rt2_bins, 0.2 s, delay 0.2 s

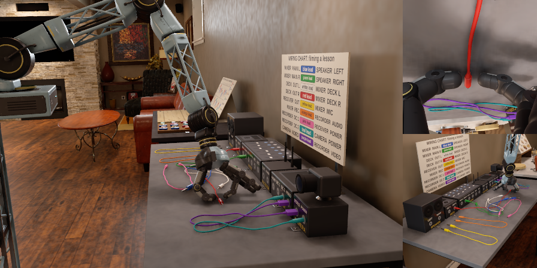R 679 -301 8, 5 -44 -90, 98 -14 12, 22, tips 0 -24 157, 30 123 159, 0 22 160, -30 124 157. Camera 285 -1398 469, 29 94 -20, 95 -30 -3

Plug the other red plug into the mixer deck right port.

0 128 128 128 128 128 128 234 128 129 128 128 128 128 128 126 128 128 128 128
